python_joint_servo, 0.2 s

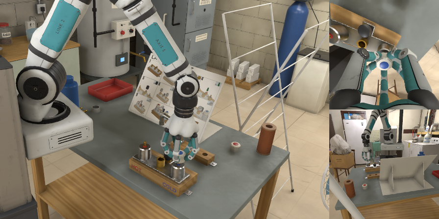R joints 37 19 125 0 35 72, 398 -251 985, 0 0 -100, -32 -95 0, 35, tips 0 -23 146, 23 -7 145, 15 21 146, -16 22 146, -25 -8 146. Torso joints 756. Base. Camera -242 -914 1609, 58 68 -45, 78 -62 6
arm.servo_j([0.642, 0.335, 2.188, 0.005, 0.615, 1.251])
arm.gripper.move(0.035)
arm.move_thumb(0.000, -0.023, 0.146)
arm.move_index(0.023, -0.007, 0.145)
arm.move_middle(0.015, 0.021, 0.146)
arm.move_ring(-0.016, 0.022, 0.146)
arm.move_little(-0.025, -0.008, 0.146)
torso.move(0.756)
base.move(0.000, 0.000, 0.000)

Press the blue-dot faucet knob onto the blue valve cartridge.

arm.servo_j([0.643, 0.345, 2.189, 0.006, 0.604, 1.249])
arm.gripper.move(0.021)
arm.move_thumb(0.000, -0.001, 0.134)
arm.move_index(-0.001, 0.000, 0.131)
arm.move_middle(-0.003, -0.002, 0.129)
arm.move_ring(0.001, -0.003, 0.129)
arm.move_little(0.005, 0.000, 0.128)
